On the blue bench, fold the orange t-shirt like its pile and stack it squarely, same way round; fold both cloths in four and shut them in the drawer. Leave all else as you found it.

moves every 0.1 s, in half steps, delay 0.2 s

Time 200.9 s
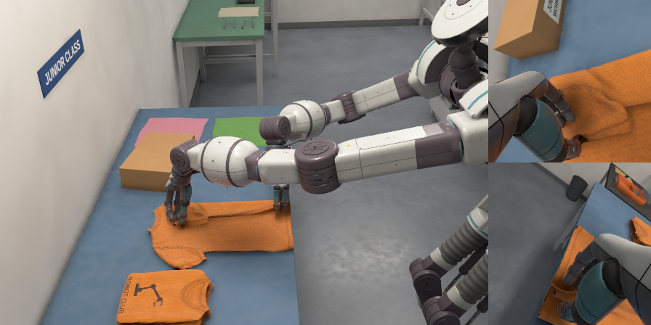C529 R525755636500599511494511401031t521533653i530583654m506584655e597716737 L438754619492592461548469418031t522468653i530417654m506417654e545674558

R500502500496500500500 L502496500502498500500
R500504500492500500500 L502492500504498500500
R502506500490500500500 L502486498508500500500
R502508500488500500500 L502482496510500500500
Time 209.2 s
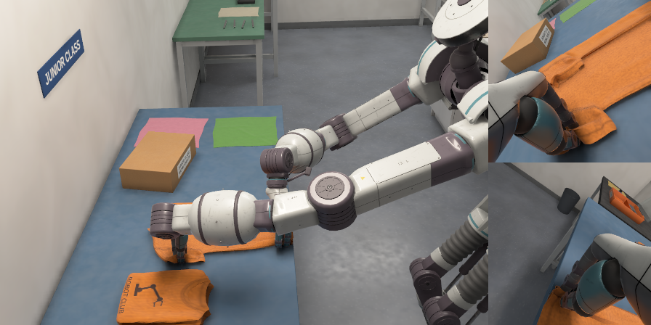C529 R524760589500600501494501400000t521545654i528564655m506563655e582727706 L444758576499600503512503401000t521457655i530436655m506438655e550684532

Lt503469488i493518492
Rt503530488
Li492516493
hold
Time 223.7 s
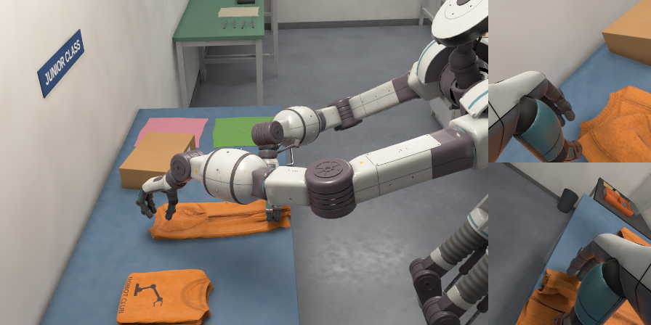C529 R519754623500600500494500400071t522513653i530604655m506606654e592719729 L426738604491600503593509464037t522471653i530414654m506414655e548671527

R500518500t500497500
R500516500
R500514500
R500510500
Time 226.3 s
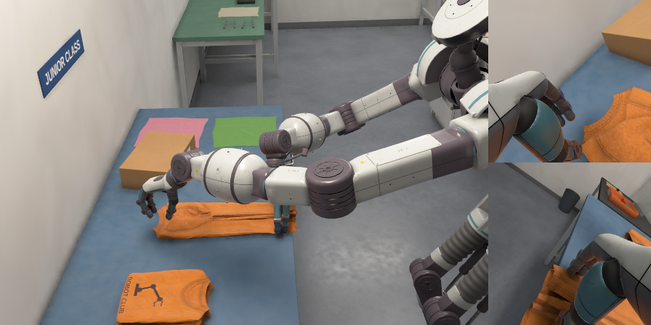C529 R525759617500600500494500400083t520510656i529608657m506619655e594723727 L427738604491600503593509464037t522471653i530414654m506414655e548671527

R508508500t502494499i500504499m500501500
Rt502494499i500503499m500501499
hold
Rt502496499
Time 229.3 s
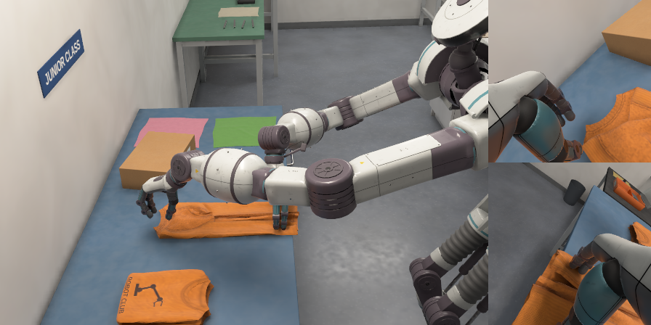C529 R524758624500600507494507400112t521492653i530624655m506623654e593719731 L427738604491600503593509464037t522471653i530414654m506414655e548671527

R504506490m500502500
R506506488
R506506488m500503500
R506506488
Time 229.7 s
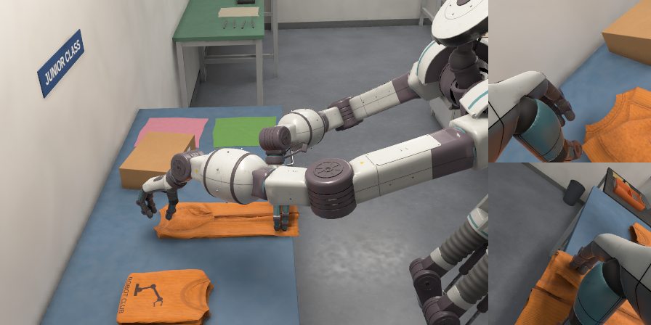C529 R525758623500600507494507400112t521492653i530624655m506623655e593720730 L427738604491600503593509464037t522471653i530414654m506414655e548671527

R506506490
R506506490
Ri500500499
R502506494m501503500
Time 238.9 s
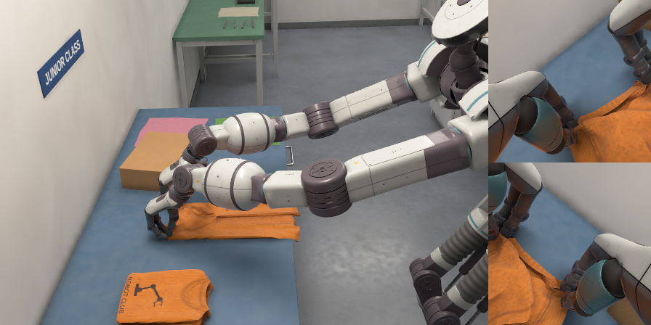C529 R434759646502600500401502490000t521546654i531565656m506562655e563708693 L429757604502600500599498485000t521452653i530433655m506440654e548678538

R532438502498496512500 L534438498502504512500
R538444502498498510500 L542444498502502508500
R544454500498498508500 L546454498502502506500
R548462500498496506500e526510550 L550460498502504506500
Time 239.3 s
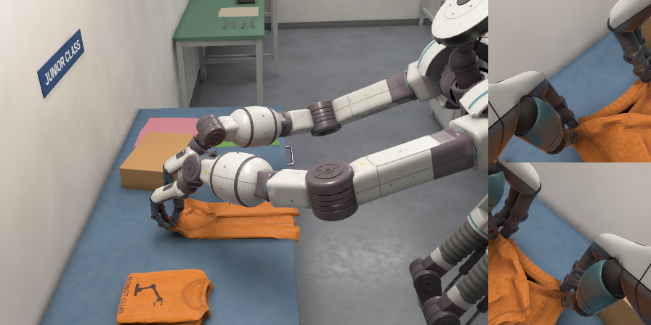C529 R439747646494600499401494488000t521546654i531565656m506562655e567709701 L434745604494600501598506483000t521452653i530433655m506440654e549672526

R552466500498496506500 L556464500502504506500e520482440
R558468500498498506500 L560466500502502508500e522482442
R562472498498498506500 L562470500502502506500
R562478500500496506500 L564478498502504506500
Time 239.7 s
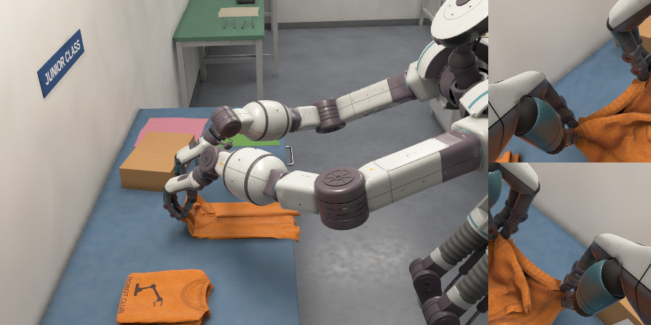C529 R449739645488599498402488486000t521546654i531565656m506562655e574712711 L445737603488599502597512481000t521452653i530433655m506440654e553668513

R562482500500496506500 L564482498
R562484498498498504500 L566486498500502504500e524496456
R562486500498498504500 L566486500500502504500e522496460
R564488500498498504500 L566486500502502506500e524496460
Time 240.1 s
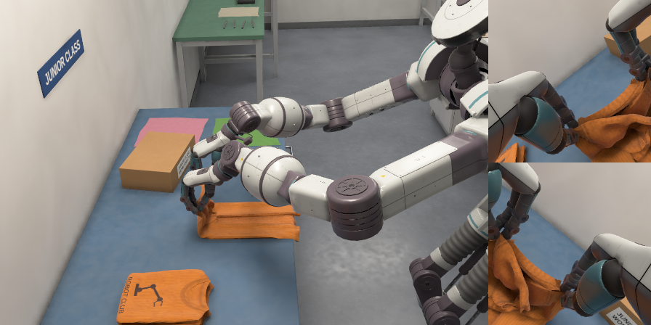C529 R462733645482598497403482484000t521546654i531565656m506562655e581716720 L458732603483598504596518480000t521452653i530433655m506440654e558667502

R566490500498498504500 L566490500502502504500
R566492500500498504500 L568492500500502504500
R566500498500498504500 L568500498500502504500
R564502500498498504500e540508534 L568500498502504504500
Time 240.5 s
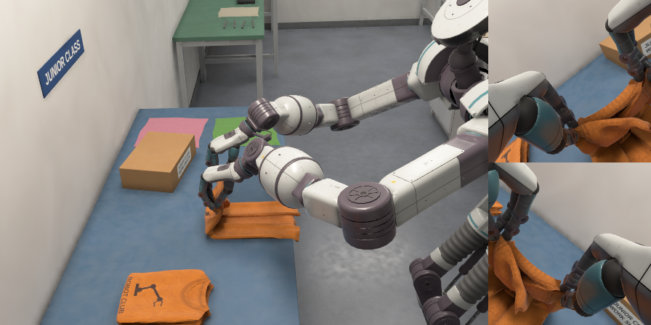C529 R475730645478597496404478483000t521547654i531565656m506562655e590719727 L472729603478597505595522479000t521452653i530433655m506440654e563667493

R564506500498496504500 L566504498502504504500
R564510500500496504500 L566510500500502504500e522508474
R564516498500498502500 L568516500500502502500e520510478
R562518500500498502500 L564516498500502502500e520512478
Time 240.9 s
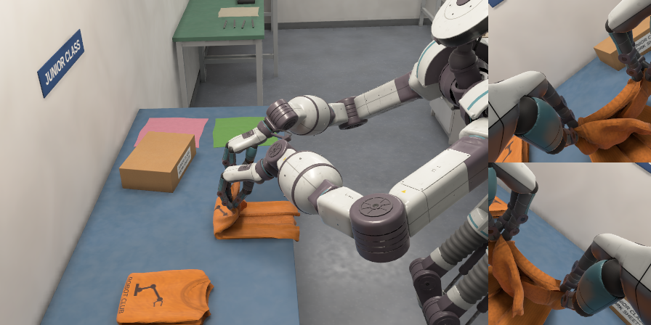C529 R489731644474596495405474481000t521547654i531565656m506562655e598721734 L486729602474596507594527477000t521452653i530433655m506440654e568669486

R562522500498498502500 L564522498500502502500e522518478
R562522500498498504500 L564524498500502504500e522520482
R562524498500498504500 L564524500500502504500e522522482
R562528500500498504500 L564528500500502502500e522526482
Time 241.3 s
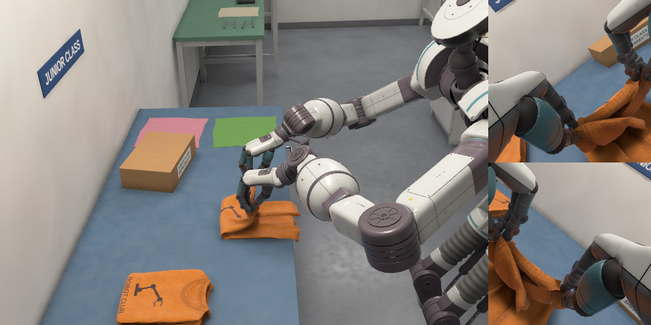C529 R502734644472596493406471480000t521547654i531565656m506562655e608724740 L500733602472596507593529476000t521452653i530433655m506440654e573672481

R560530498 L560530498502502502500e522524484
R558530500500500502500 L558532498e520524488
R556536498500500502500 L558534500500500502500e518528492
R552538498 L558538500500500504500e518532494
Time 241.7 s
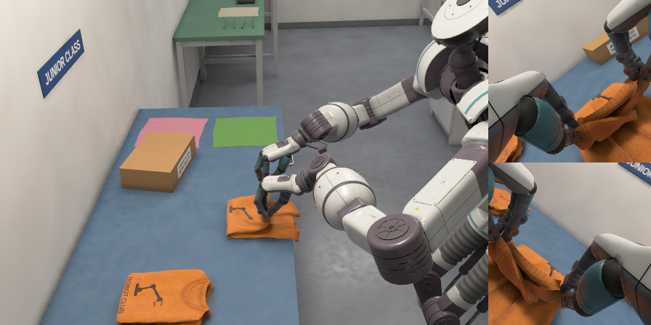C529 R517741643469595493408468480000t521547654i531565656m506562655e621727745 L514739601469595509591532475000t521452653i530433655m506440654e579679477

R548538500498500502500 L550536500e516528496
R540534500 L540534500500500502500
R530526500 L530526500
R520520500 L520520500
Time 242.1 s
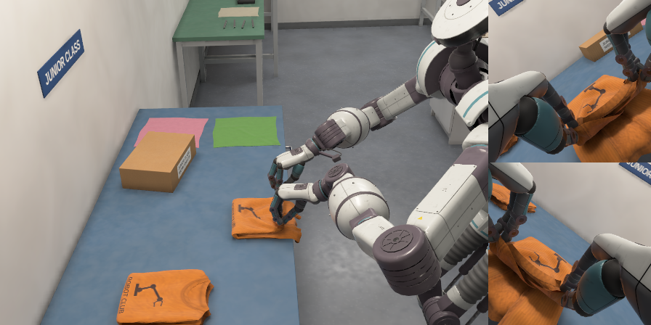C529 R527748643467594492408466480000t521547654i531565656m506562655e632729747 L525746601467594509591534475000t521452653i530433655m506440654e582685476

R510510500 L510510500
hold
hold
hold
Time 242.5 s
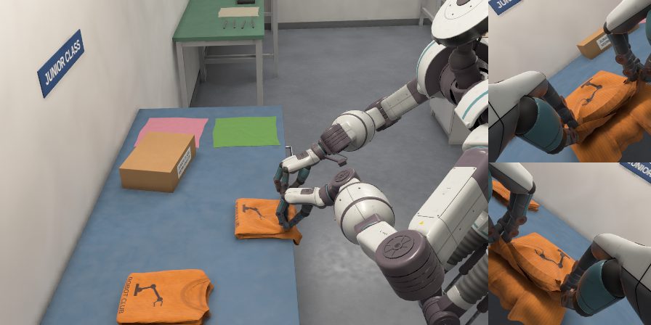C529 R529751643467594492408466480000t521547654i531565656m506562655e634730748 L528749601467594509591534475000t521452653i530433655m506440654e583687475

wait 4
R500500500500500502500
hold
hold
R502502500 L502502500
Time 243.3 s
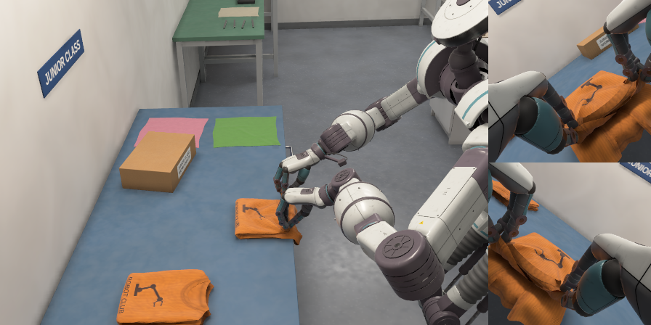C529 R529751643466594492408466480000t521547654i531565656m506562655e635730748 L528749601467594509591534475000t521452653i530433655m506440654e583687475

R504506500 L504506500
R506508500 L508508500
R508510500 L510510500
R510510500 L512512500
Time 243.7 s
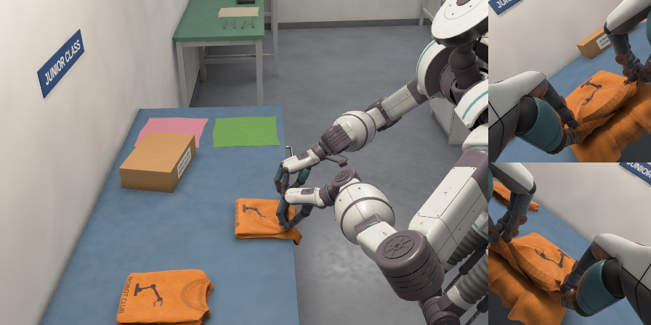C529 R530751643466594492408466480000t521547654i531565656m506562655e635730748 L528750601467594509591534475000t521452653i530433655m506440654e584688475

R512512502 L512512500
R510510502 L510510500
R508510500 L508510500
R504506500 L506508500
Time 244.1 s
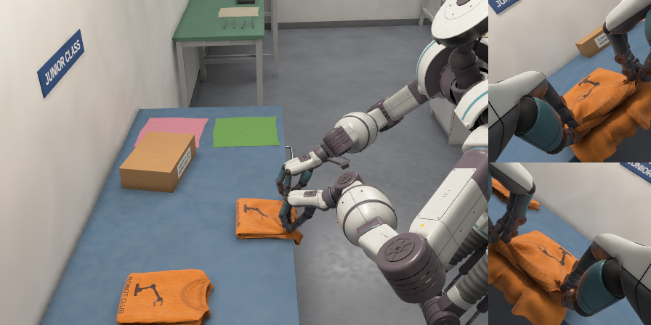C529 R532753643466594492408465480000t521547654i531565656m506562655e637731748 L530752601467594509591534475000t521452653i530433655m506440654e584689475

R504506500 L504506500e498498500
hold
hold
hold
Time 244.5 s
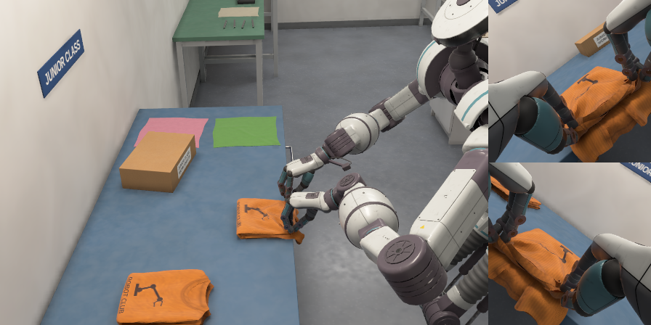C529 R533755643466594492408466480000t521547654i531565656m506562655e639731748 L532753601467594509591534475000t521452653i530433655m506440654e585690475

hold
R502500500502500496500t503526490i498482492m501493495 L502500498500500498500t503477491i500516493m501505497
R504500500502500494500t501510495i499500499m500504498 L506500498498500496500t501492496i500503497m500493499
R506500500502500494500t500493499i500512500m500515500 L506502498498500494500t500509499i500488499m500485500
R506502502502500494500t500485500i500516500m500520501 L506502500498500494500t499516500i499485500m500481501
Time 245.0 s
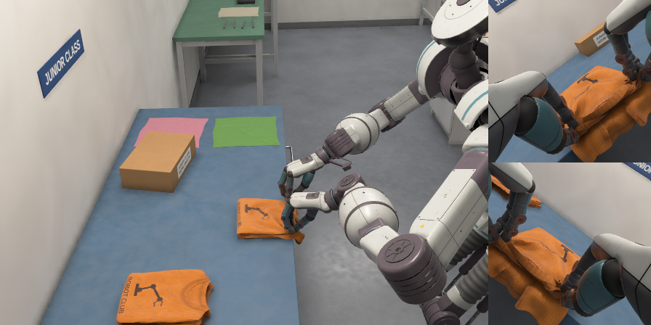C529 R533755643468594493408467480000t521547654i530565656m506563655e638731748 L532753601468594509591533475000t522451653i531433655m506440654e585690475

R506502502502500494500t500482501i500517499m500519501 L504502498498500494500t500519501i499484500m500484500
R506502502500500494500t500489501i500511499m500510500 L506500498498500492500t500511501i500489500m500489500
R506500502500500494500t500497500i500503499m500502499 L504500498i500493499m500495500
R504500502502500494500 L506500500498500494500t500500501i500496500
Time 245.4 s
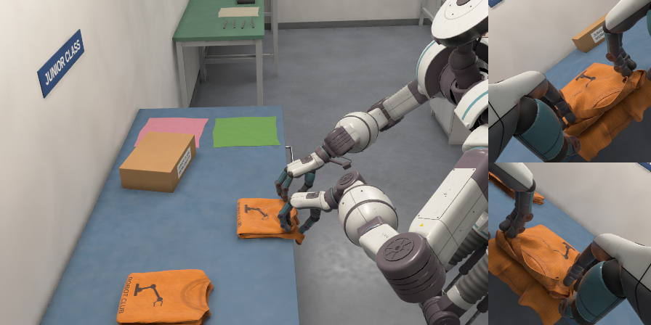C529 R535755643472596494407471479029t521533653i530583655m506584655e637730748 L533754600472596507592529475028t521466653i530417654m506420654e584689475

R504500500502498492500 L506502500498500492500t500499500i500498500
R504500500502500492500 L504500500498500492500i500500501
R502498502502500494500 L502500498498500494500i500502500
R502498500502500494500e486492502 L500498498500500494500i500503500
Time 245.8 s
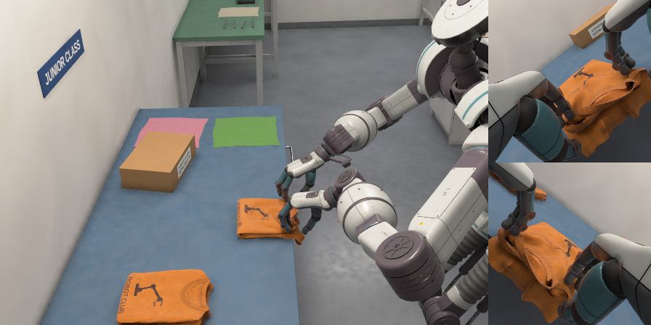C529 R536756644477597495405476478031t521532653i530583654m506584654e636729749 L535754600477597506594524474033t521468653i530412654m506417654e583688475

L500498500500500496500i500503500
hold
Li500502500
hold
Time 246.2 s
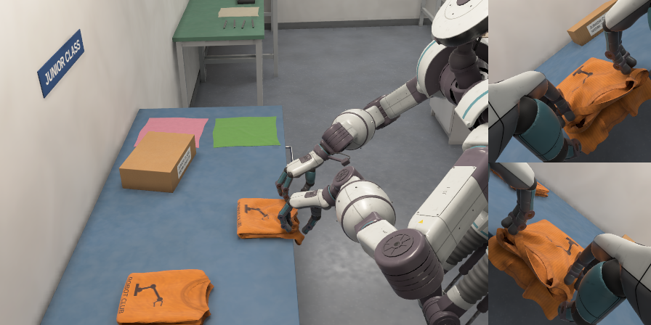C529 R537755644480598496405479478031t521532653i530583654m506584654e633728749 L535754600480598506594521474031t521467653i530415654m506417654e583686475

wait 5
R504500502t500499500i500501500m500501500 L498496498t500502500i500498500m500498500
R508500504t500496500i500504500m500504500 L498492498t500506500i500495500m500495500
R508500504t500492500i500508500m500508500 L496492498t500509500i500491500m500492500
Rt500490500i500510500m500510500 L494494502t500511500i500489500m500490500
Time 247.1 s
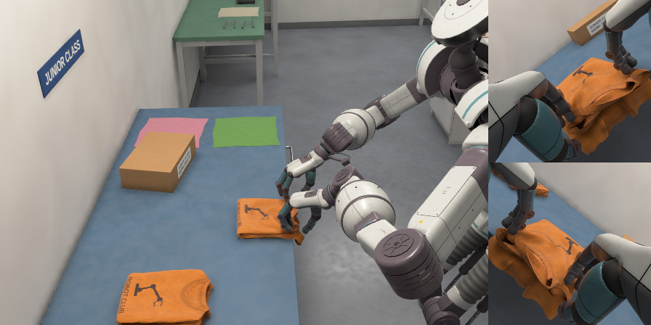C529 R537755644480598496405479478033t521531653i530585654m506585654e634728749 L535753600480598506594521474034t521469653i530415654m506415654e583686475

R504502500t500489500i500511500m500511500 L492498506t500511500i500489500m500489500
R504502496t500491500i500508500m500508500 L492500510500500502500e488498510
R504504494498500502500i500505500 L496502512
R504504494498500504500 L500504512500500504500
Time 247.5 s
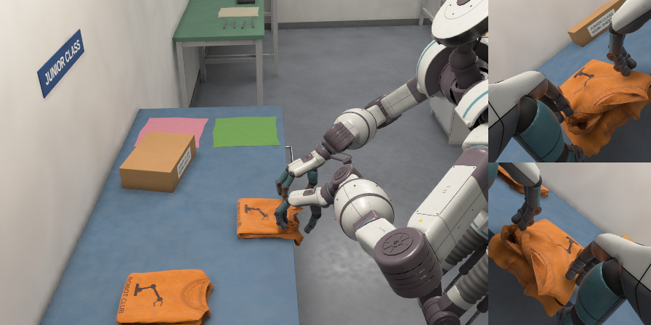C529 R538755644480598496405479479055t521521653i530596655m506596654e634728750 L534752600480598506594521474057t521480653i530404654m506404654e582686476

R508506496498500506500 L508508510502500506500
R512506496498500508500 L514512506502500508500
R512508498498500510500 L520512502502500510500
R512508498498500510500 L522512500502500510500
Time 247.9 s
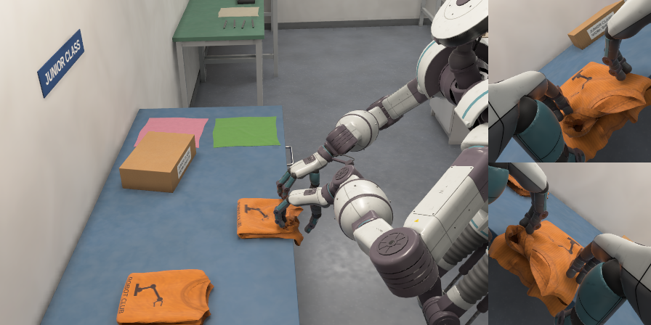C529 R539756643477597494405476479062t521517653i530599654m506599654e636729749 L534753603477597506594524474061t521483653i530402654m506401654e581687478

R514510500498498510500 L522512498504502510500
R516508502498498512500 L520508498504502512500
R516508502498498512500 L522506498502502512500e514514494
R516506502496498512500 L522506500502502510500e512512494
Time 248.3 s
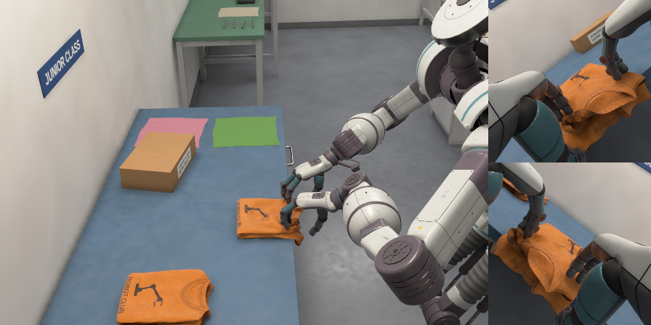C529 R542758643469595493408469478062t521517653i530599654m506599654e642730750 L538755603469595509591532474061t521483653i530402654m506401654e584692477

R516508502496498510500 L520508500504502510500e516514494
R516508500498498510500 L520508498504502510500
R516506500498498510500 L520508498502502510500
R516506500498500510500 L522508498502500510500
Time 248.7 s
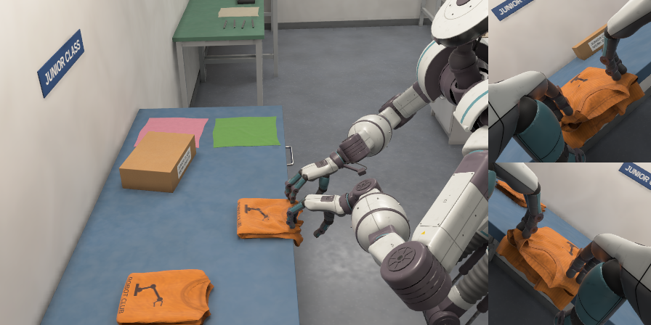C529 R545759643462592490411461478062t521517653i530599654m506599654e650730752 L542757603462592511588539474061t521483653i530402654m506401654e588695475

R516508502496500510500 L520508498502500510500
R516506502496498510500 L518508498502502508500
R514506504498498508500 L518508498502502508500
R512506502498500508500e522496504 L518506498504500508500
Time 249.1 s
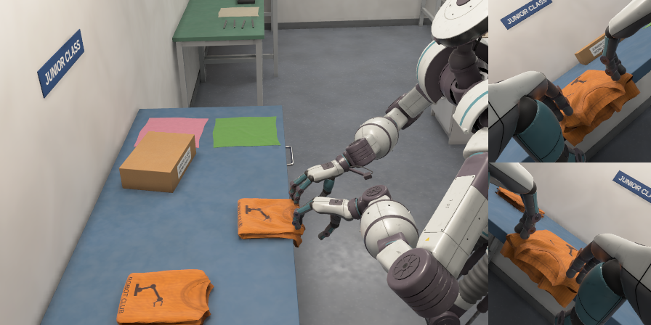C529 R548760643455588488414453478062t521517653i530599654m506599654e659730753 L547758602455589513585547474061t521483653i530402654m506401654e592699474

R508504500e514498502 L512504498
R504502500500500502500e506500500 L504502498500500502500
L500502500
hold
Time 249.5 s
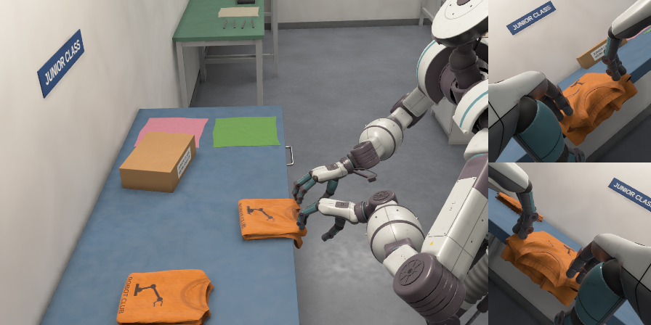C529 R550761643452587487416450478062t521517653i530599654m506599654e662729753 L549759602452587515583550475061t521483653i530402654m506401654e595701473

hold
hold
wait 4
R504500502498500506500m500501500 L504500500502500506500t500501500i500499500m500499500
R506498502496500512500t501496500i500504500m500504500 L506500500504500512500t500504500i500495500m500496500e508508498
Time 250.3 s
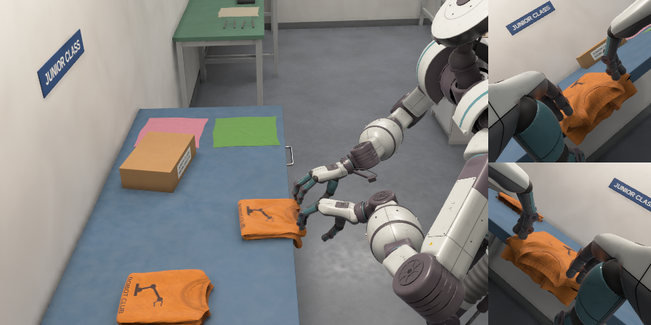C529 R550761643452587487416450478062t521517653i530599654m506599654e662729753 L549759602452587515583550474061t521483653i530402654m506401654e594701473

R506500500496500516500t501493500i500508500m500507500 L506502500504500516500t500508500i500492500m500492500
R502500500496500516500t500490500i500510500m500510500 L502500500504500518500t500510500i500490500m500490500
R500504500496500518500t500489500i500511500m500511500 L500502500506500518500t500511500i500489500m500489500
R496502500494500520500t500488500i500511500m500511500 L498502502506500518500t500512500i500489500m500489500
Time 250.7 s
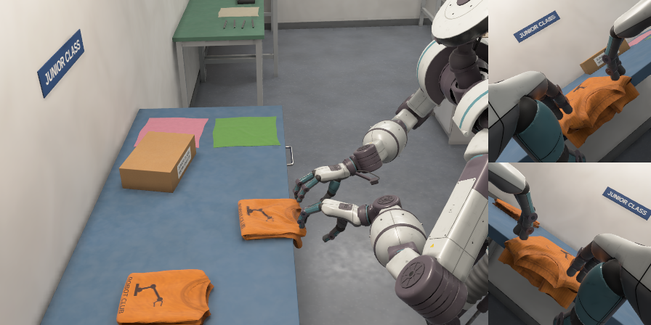C529 R551761643443581485422441479075t522511653i530606655m505606654e669731752 L550759602444581517577559476076t521490653i530394654m506394654e597704473

R494504500494500522500t500488500i500511500m500511500 L494506502506500520500t500512500i500489500m500489500
R492506500492500524500t500490500i500509500m500510500e558534458 L490508502508500524500t500510500i500491500m500491500e506520508
R488508500492502526500e564544442 L486508502508500528500
R484508498492502528500e570552424 L484508502508500528500
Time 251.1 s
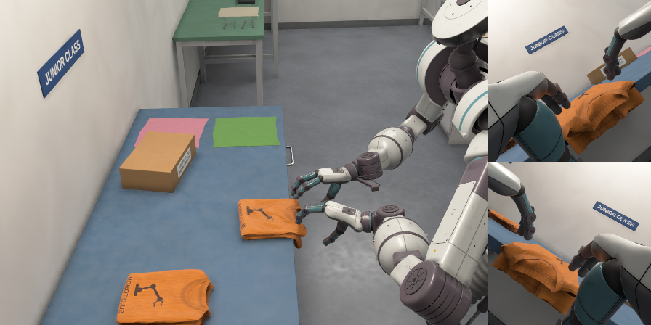C529 R549761643433572482430431481100t521498653i530618655m505618654e677735748 L549759602434573520569569478101t521503653i530381654m506382654e599707473

R480510498492500528500e568554412 L482512504508500526500
R480514498494500526500e544544428 L480512504508500526500
R478516498494500524500e502524466 L478514504506500524500
R474514498492500524500e466510500 L476516504506500524500
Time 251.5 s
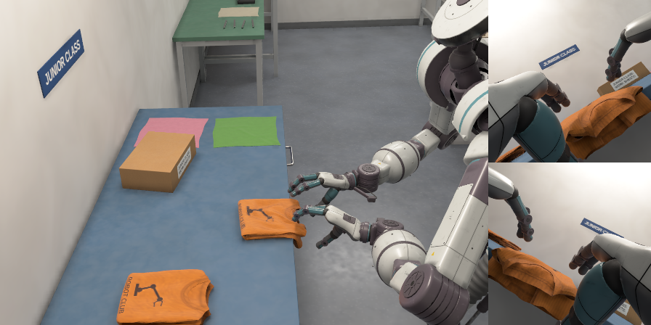C529 R545762643421557479445418486108t521494653i530622655m505623654e690744734 L544760603422557525554582483108t521507653i530378654m506378654e600712476

R470512498492500524500e446504512 L470516504506500522500
R468514498494500522500 L468516504506500520500
R466508498496500520500 L468510504506500518500
R468506498496500516500 L470510502504500516500
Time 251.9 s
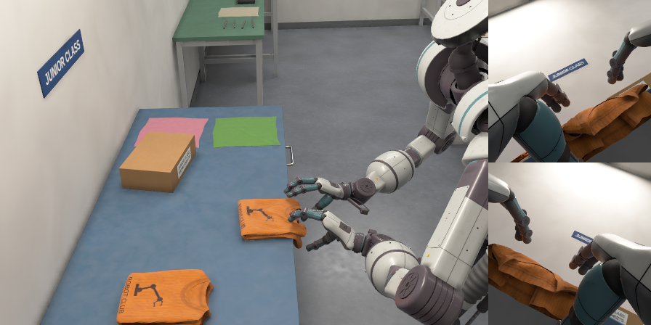C529 R539764642411540477461408490108t521494653i530622655m505623654e682748731 L538762604413540527538592488108t521507653i530378654m506378654e598717481

R470504498496500510500 L472506502504500512500
R472504498498500508500 L474504502502500508500
R474502498 L476502502502498506500e488500512
R478502498500500502500 L478500502
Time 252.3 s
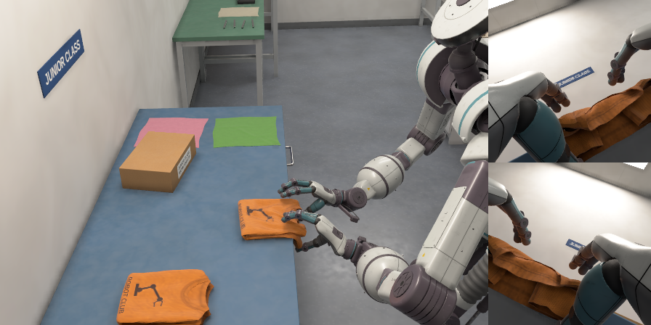C529 R533765642408531476469405493108t521494653i530622655m505623654e675749731 L532764605409531529530595491108t521507653i530378654m506378654e597720484

R484498500 L486500502
hold
hold
hold
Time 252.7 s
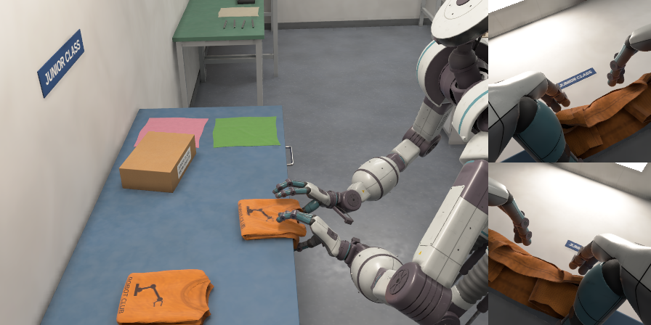C529 R529765642408530476471405493108t521494653i530622655m505623654e670750730 L528764605409529528528596491108t521507653i530378654m506378654e595720487

hold
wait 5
R500502500498500502500t500502500i500498500m500497500 L498502500500500502500t500498500i500503500m500503500
R498500502498500504500t500506500i500494500m500494500 L498504500t500494500i500507500m500506500
R500498502500500504500t500509500i500491500m500491500 L500502498502500504500t500491500i500510500m500509500
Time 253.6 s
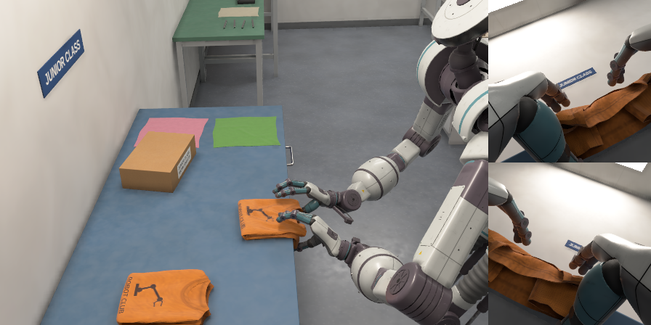C529 R529765642408530476471405492108t521494653i530622655m505623654e670750730 L529764605409529528528596491108t521507653i530378654m506378654e595720487

R504496500500500504500t500510500i500490500m500490500 L502498498t500489500i500510500m500510500
R512496500t500510500i500490500m500489500 L508498498500500504500t500489500i500510500m500511500
R516498500498500502500t500511500i500489500m500489500 L512498498t500489500i500511500m500511500
R516498500t500510500i500489500m500489500 L516498498502500502500t500489500i500511500m500511500
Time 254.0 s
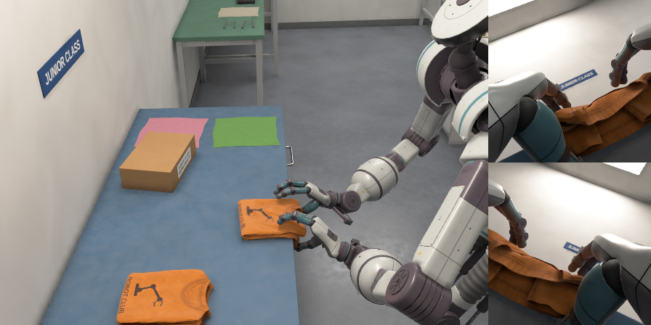C529 R529765642407527476474404493090t522503654i530613655m505614654e670750730 L529764605408527528526596492090t521498653i530388654m506387654e596720487

R516498500500500504500t500510500i500489500m500489500 L516498500502500502500t500490500i500511500m500511500
R516498502t500509500i500489500m500489500 L516498498t500490500i500511500m500511500
R518500502500500502500t500509500i500489500m500488500 L514498498500500502500t500491500i500511500m500512500
R516498500498500502500t500498500i500499500m501500500 L516496498500500504500t500491500i500505500m500506500
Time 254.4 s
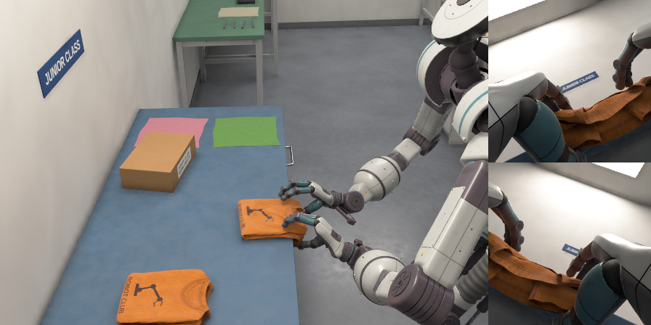C529 R533764642406525476476403494062t521516654i530598655m506598654e672749732 L532763605408525528524597493060t521483653i530403654m506402654e597721486

R516496500t500507499i500496499m500498499 L516496500t500491500i500505500m500505500e498500500
R514494502500500502500t501511498i500493498m500497499 L514494498502500502500t500498500
R512494502500500504500t501512498 L512492498502500502500t501489497i500511498m500506498
R512492502t500499501i500501501m500501501 L512492498500500504500t502479494i500517496m500510497
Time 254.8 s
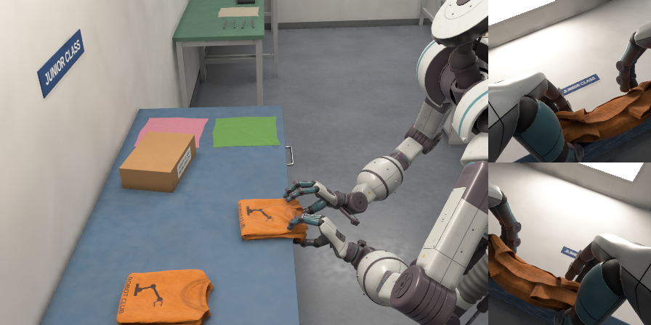C529 R536764642406524475477403494051t521520653i530591654m506593654e674748733 L535762604407523529522597493041t521473653i530412655m506411654e598721486

R512492500t499498501i500501502m500499501 L512492498t500499500i500499500m500501500
R510492500500500502500t499501501i500501501m500497501 L510490498500500502500t500500501i500498501m500500501
R508492502t500505500 L508490498502500502500t500497500i500501500m500501500
R504492502498500502500t501510499i500494499m500497499 L504490500t500494499i500505499m500503500
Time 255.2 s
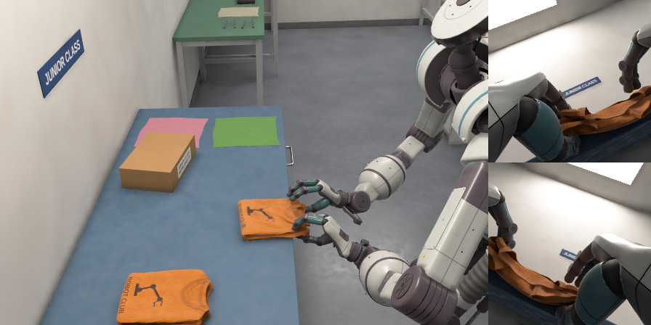C529 R538762643406522475479402495044t522525653i530588655m506591654e675747734 L537761604407522529521598493018t523459650i530424652m506419652e598721485

R500490500t500501500i500499500m500499500e504502498 L502490500t499507501i500495501m500497501
R498490500t499500500i500501500e504502496 L500490500i500491502
R496492500t499498500 L500490498
R496494500
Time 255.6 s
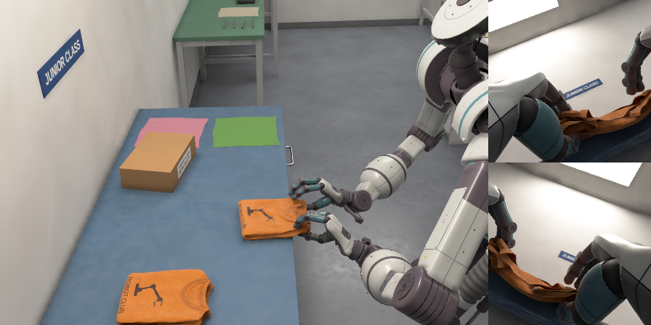C529 R539760643405521475480402495033t522531653i530584654m506586654e676747734 L539758604407521529520598494026t522464652i530419654m506417654e599721484

hold
R500500500
hold
hold
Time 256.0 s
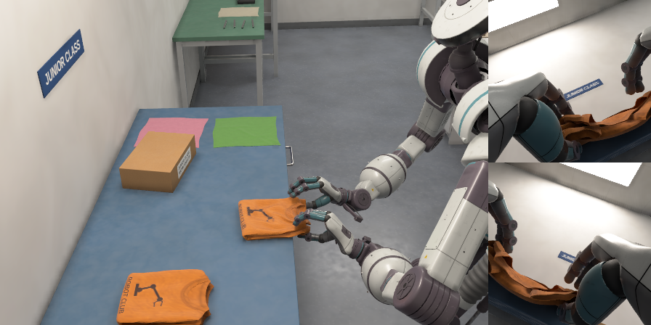C529 R539759643405521475480402495036t521530653i530586654m506586655e676747734 L539757603406521529520598494036t521471653i530414655m506414654e599720484

R498500500t500501500m500498500 Lt500499500i500502500m500501500
R496500500t500504500i500496500m500495500 Lt500495500i500505500m500505500
R494498500m500495500 L498500498i500505500
R492498500502500500500t500504500i500496500m500494500 L496500498i500505500m500505500
R488496500t500503500i500496500m500494500 L494498498t500497500i500505500m500505500
R488498500t500503500i500496500m500494499 L492498500500502500500t500497500i500505500m500505500
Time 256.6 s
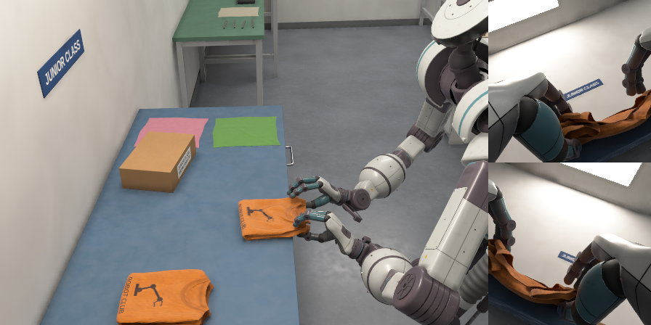C529 R538759643405521475480402495029t521533653i530583654m506581655e675747734 L538757603406521529520598494028t521466653i530418655m506418654e599720484

R486500500i500496500m500494499 L492500500t500497500i500505500m500505500
R482502500t500504500i500496500m500495500 L492502500t500496500i500506500m500505500
R482504500t500504500i500496500m500496500 L496506500t500496500i500506500m500505500
R484506500t500504500i500496500m500496500 L498508500t500496500i500506500m500505500
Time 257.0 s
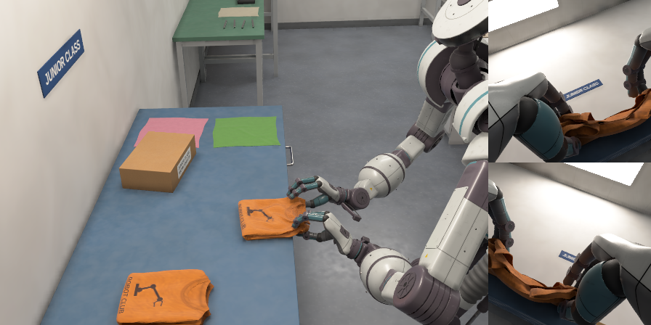C529 R537758643406522475479402494022t522534653i530579654m506574654e675747733 L537757603407521530520598494019t521464653i530424655m506424655e599720484

Rt499505500i500496500m500495500 Lt500496500i500506500m500505500
Ri500496500 Lt500496500i500506500m500505500
Rt499504500i500495500m500495500 Lt500495500i500507500m500505500
Rt500505500i500495500m500495500 Lt500494500i500508499m500506500
